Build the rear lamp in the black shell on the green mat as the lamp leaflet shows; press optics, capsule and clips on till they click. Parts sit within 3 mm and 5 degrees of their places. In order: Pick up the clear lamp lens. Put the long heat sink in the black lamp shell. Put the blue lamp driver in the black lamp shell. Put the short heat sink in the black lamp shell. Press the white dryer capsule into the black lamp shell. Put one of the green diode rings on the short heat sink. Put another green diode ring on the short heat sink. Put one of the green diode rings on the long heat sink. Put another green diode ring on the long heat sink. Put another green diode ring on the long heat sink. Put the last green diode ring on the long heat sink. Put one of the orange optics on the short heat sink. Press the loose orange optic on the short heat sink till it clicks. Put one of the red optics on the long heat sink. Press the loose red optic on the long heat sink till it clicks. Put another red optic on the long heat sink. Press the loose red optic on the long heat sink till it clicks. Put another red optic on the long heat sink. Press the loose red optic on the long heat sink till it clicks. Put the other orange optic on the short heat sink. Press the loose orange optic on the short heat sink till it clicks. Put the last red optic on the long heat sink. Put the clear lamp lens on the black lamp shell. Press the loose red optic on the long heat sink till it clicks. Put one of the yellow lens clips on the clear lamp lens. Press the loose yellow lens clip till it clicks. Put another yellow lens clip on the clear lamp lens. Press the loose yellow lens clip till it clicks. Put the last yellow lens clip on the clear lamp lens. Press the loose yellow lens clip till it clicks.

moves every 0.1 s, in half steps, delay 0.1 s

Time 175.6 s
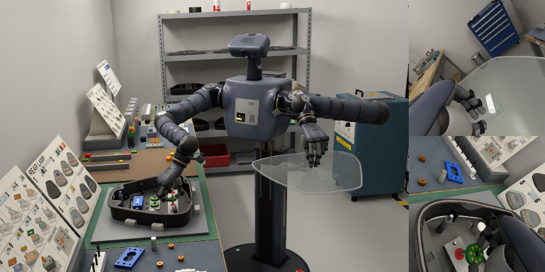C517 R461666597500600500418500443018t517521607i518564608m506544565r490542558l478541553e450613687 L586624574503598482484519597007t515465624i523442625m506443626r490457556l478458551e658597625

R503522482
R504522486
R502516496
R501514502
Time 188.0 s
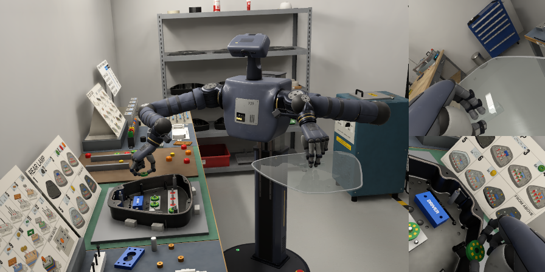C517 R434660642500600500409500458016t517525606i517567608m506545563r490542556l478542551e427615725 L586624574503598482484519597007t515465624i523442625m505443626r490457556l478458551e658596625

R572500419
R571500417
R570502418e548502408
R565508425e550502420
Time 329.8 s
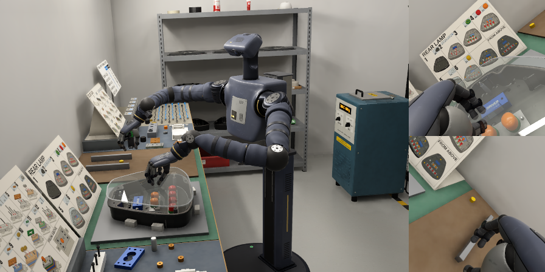C517 R403652719500600500406500465038t515520625i524573625m506573625r490540566l479539559e446606807 L447653613476597497597524509007t516464624i524442625m505443625r490457556l478458551e558626593

L503500500
L504502499500502497500t500481493i498510497m500509496
L503504497
L503504497500504497500
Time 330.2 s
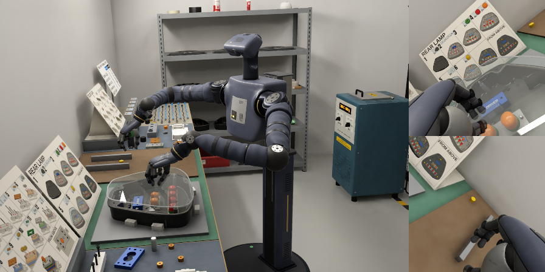C517 R403652719500600500406500465038t515520625i524573625m506573625r490540566l479539559e446606807 L447654613477597498597523508007t516464624i524442625m506442626r490457556l478458551e558625593

hold
hold
hold
L501496502500498503500
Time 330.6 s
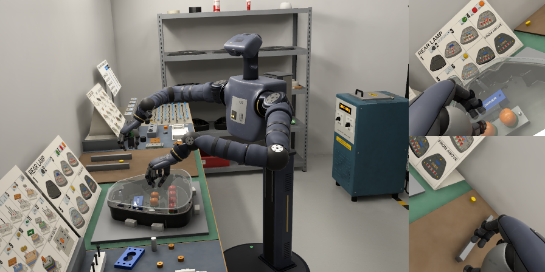C517 R403652719500600500406500465038t515520625i524573625m506573625r490540566l479539559e446606807 L448655613478598498597522507007t514464624i524443625m506442626r490457556l478458551e558625593

L501496502501496504500
L501496502503494503500
L500494500503494503500
hold
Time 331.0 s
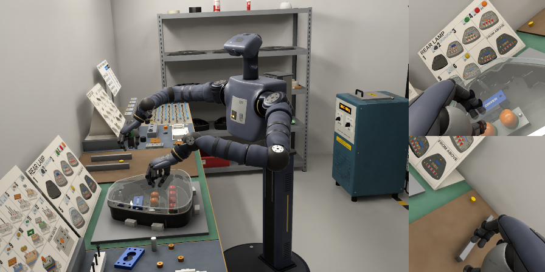C517 R403652719500600500406500465038t515520625i524573625m506573625r490540566l479539559e446606807 L447655613476597499597524511007t514464624i524443625m506442626r490457556l478458551e559626593

hold
L503496503497500503500
Lt503480492m500510494
L503500503
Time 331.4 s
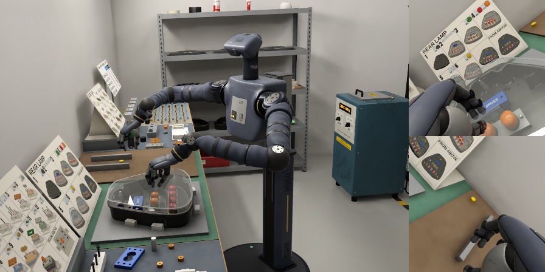C517 R403652719500600500406500465038t515520625i524573625m506573625r490540566l479539559e446606807 L447654613475597498596525511007t515464624i524443625m506442626r490457556l478458551e559627593

L501504502498500501500
L501506502
L500508500
L500508500
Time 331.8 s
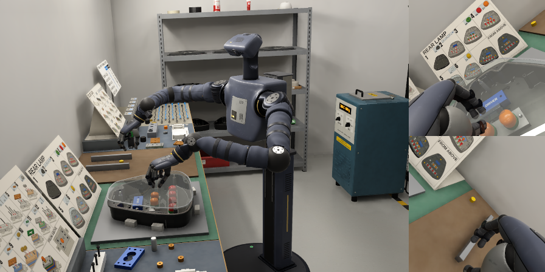C517 R403652719500600500406500465038t515520625i524573625m506573625r490540566l479539559e446606807 L447656613474597497596526511007t515464624i524443625m507442625r490457556l478458551e559627593

L501510502
L501508502
L501508502
hold
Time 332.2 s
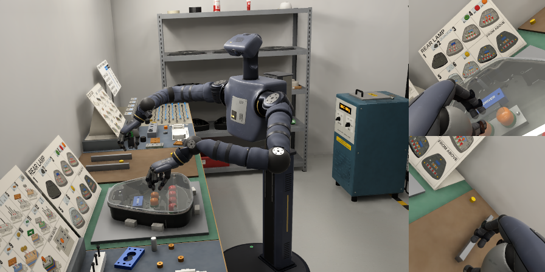C517 R403652719500600500406500465038t515520625i524573625m506573625r490540566l479539559e446606807 L447659613475597497596526511007t515464624i524442625m507442625r490457556l478458551e560628594

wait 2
L501500502t501490497i499505498m499505498
Lt501500500i500501500m500501500
Lt500502500i500499500m500499500
Lt500503500i500497500m500497500
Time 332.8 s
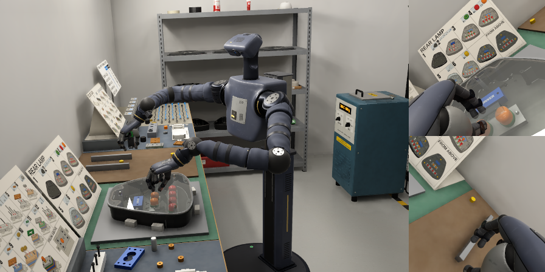C517 R403652719500600500406500465038t515520625i524573625m506573625r490540566l479539559e446606807 L447659613474597497596526511010t515466624i524441626m507441626r490457556l478458551e560629594

L502500499t500503499i500496499m500496499
Lt500507500i500492500m500493500r500501502l500501501
Lm500494500r500504503l500502504
Lt500504501r500501505l500501503
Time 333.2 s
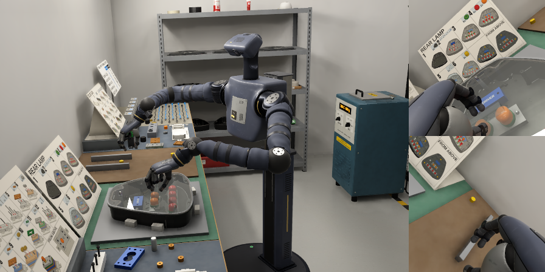C517 R403652719500600500406500465038t515520625i524573625m506573625r490540566l479539559e446606807 L447659613474597497596526511024t515472624i524433626m506433626r490459558l478460554e560629594

Lt500503501r500501503l501501505
Lr500499505
L501490502t500503501i499500500l501501504
L500468500r500499503l500500502
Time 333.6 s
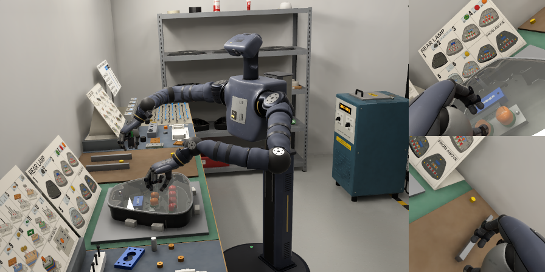C517 R403652719500600500406500465038t515520625i524573625m506573625r490540566l479539559e446606807 L448659613475597497596526511026t515473624i524432626m506433626r490459563l479461558e560628593

L506442498t500501500r500500502l500500502
L519424491l500500501
L541426480500492500500
L567442468502476499500r500501501e555462481
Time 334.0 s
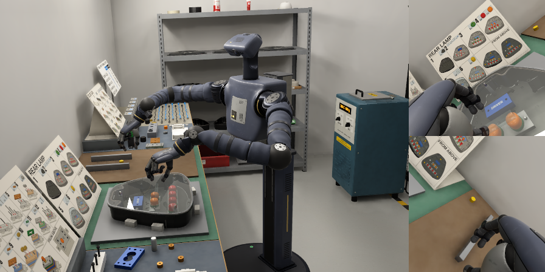C517 R403652719500600500406500465038t515520625i524573625m506573625r490540566l479539559e446606807 L452644611474597496596526513027t515474625i523432626m506433626r490459565l479461560e562622591

L588462458502466499500
L597478456502462499500
L598490455503462497500
L597494456503462497500
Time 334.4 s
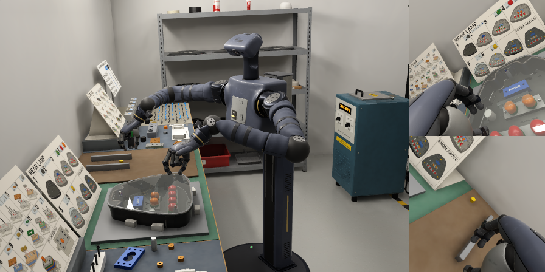C517 R404652719500600500406500465038t515520625i524573625m506573625r490540566l479539559e446606807 L472639602477597491589525538027t515474624i523432626m506433626r490460566l479461560e580615589

L595494454500462497500
L598496455500462497500
L598496455503462497500
L598496455503462497500
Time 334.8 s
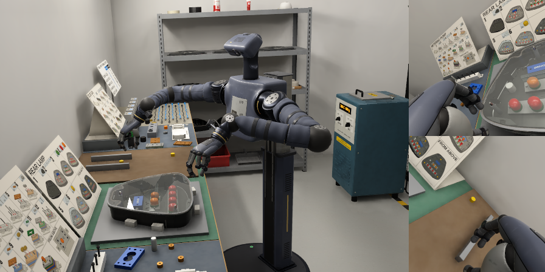C517 R403652719500600500406500465038t515520625i524573625m506573625r490540566l479539559e446606807 L493638592481597486575523562027t515474624i523432626m506433626r490460566l479461560e599605591

L597496453500462497500
L597498453500462497500
L595498454502462499500
L595498454503464497500
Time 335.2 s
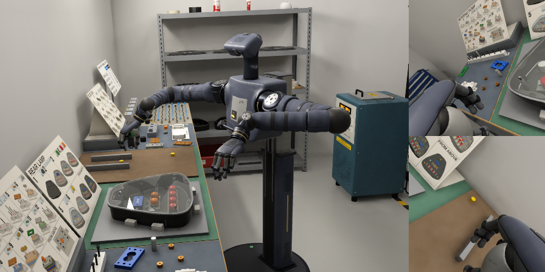C517 R403652719500600500406500465038t515520625i524573625m506573625r490540566l479539559e446606807 L515637582486597482554522581027t515474624i523432626m506433626r490460566l479461560e615590599

L597498453503464497500e558446548
L597498453502462499500
L597498453500462497500
L597500453502462496500
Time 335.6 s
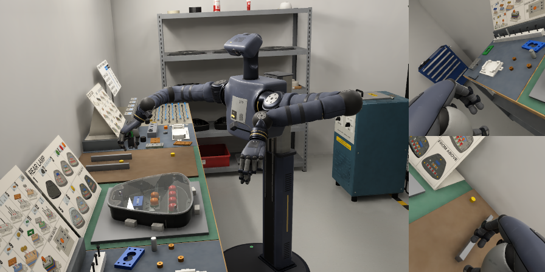C517 R403652719500600500406500465038t515520625i524573625m506573625r490540566l479539559e446606807 L536637572492598481530520593027t515474624i523432626m506433626r490460566l479461560e627579609

L591500458502464499500
L581500462502468499500
L567500468500474497500
L551500474500480497500
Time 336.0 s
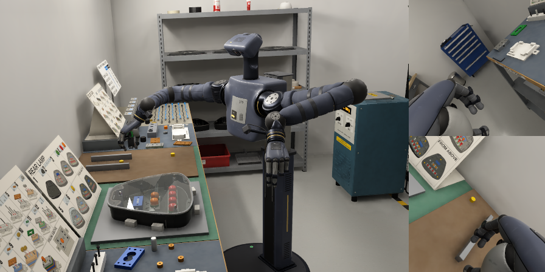C517 R404652719500600500406500465038t515520625i524573625m506573625r490540566l479539559e446606807 L555637563499598481505519598027t515474624i523432626m506433626r490460566l479461560e632572618

L531500484500488497500
L513498494500494500500
L502500499500498500500
hold
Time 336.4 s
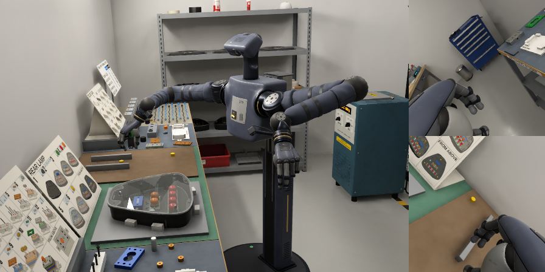C517 R403652719500600500406500465038t515520625i524573625m506573625r490540566l479539559e446606807 L558637561500598481501519598027t515474624i523432626m506433626r490460566l479461560e633571619

hold
hold
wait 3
R519500516500492500500t500503500i499498500m500499500
R536500532500484500500t501510498i499495499m500496499r500500499l500501499
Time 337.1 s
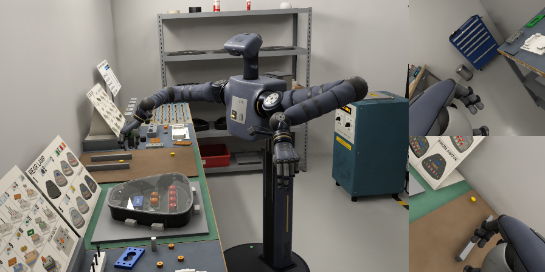C517 R404652719500600500406500465037t515521625i524573625m506573625r490540566l479539559e447606809 L558637561500598481501519598027t515474624i523432626m506433626r490460566l479461560e633572619

R553498549500476500500t500504500i500498500m500499500r499500500l500501500
R565498560500470500500t500510498i500495499m500495499r500500498l500501499
R574500571499466498500t499500500i500499500m500499500r500500501l500500501
R580500574500464497500t500496501i500501501m500500501
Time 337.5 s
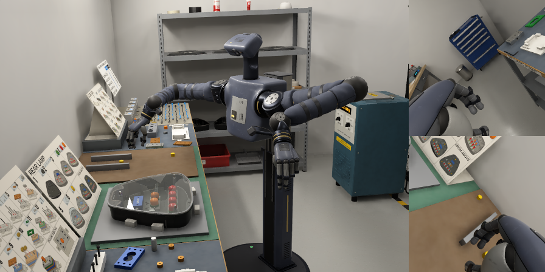C517 R416652731499600500415499447024t515530623i524568625m506569625r490540565l478540559e459603825 L558637561500598481501519598027t515474624i523432626m506433626r490460566l479461560e633572619

R580500574502462499500i500502501r500500501
R581500572500462500500l501500500
R581502575499462498500
R580506574499464498500e618464554
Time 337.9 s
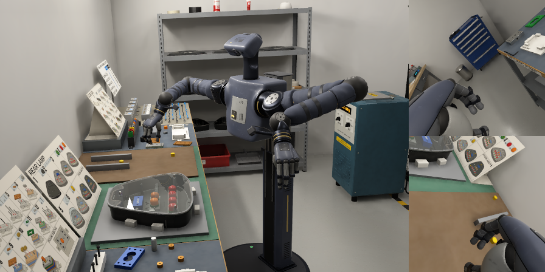C517 R433652747499600500433500426031t515524625i524570626m506570626r490540566l479539560e482595841 L558637561500598481501519598027t515474624i523432626m506433626r490460566l479461560e633572619

R569518564500466500500e605472539
R556532552500470500500e581478523
R536542535500476497500
R517542517500482497500
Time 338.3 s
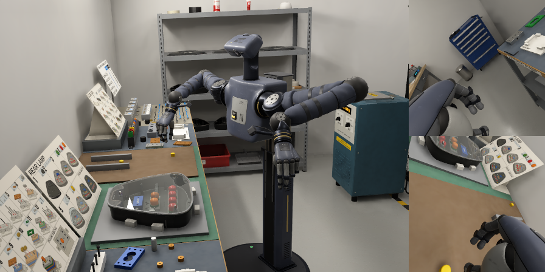C517 R447656760499600500452499412031t515524625i523570626m506570626r490540566l479539560e499590847 L558637561500598481501519598027t515474624i523432626m506433626r490460566l479461560e633572619

R505528506502490499500
hold
hold
hold
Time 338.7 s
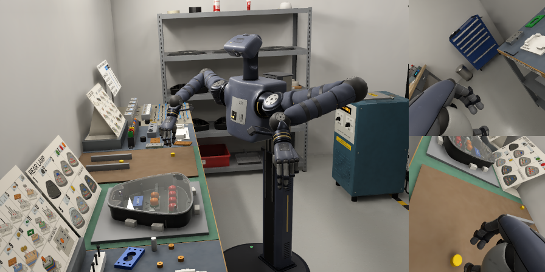C517 R449661761500600500458500409031t515524625i523570626m506570626r490540566l479539560e498589847 L558637561500598481501519598027t515474624i523432626m506433626r490460566l479461560e633572619

R504520502
R507542502500498500500
R506552500
R503552500
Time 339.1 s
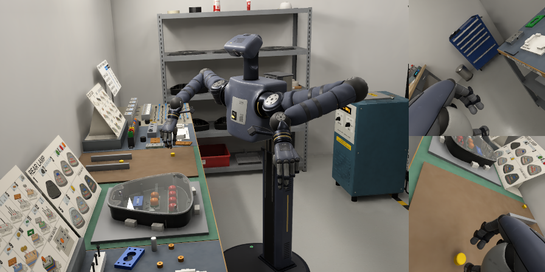C517 R450667761500600500459500409031t515524625i523570626m506570626r490540566l479539560e496590847 L558637561500598481501519598027t515474624i523432626m506433626r490460566l479461560e633572619

R501544502
R501532502
R500518500
hold
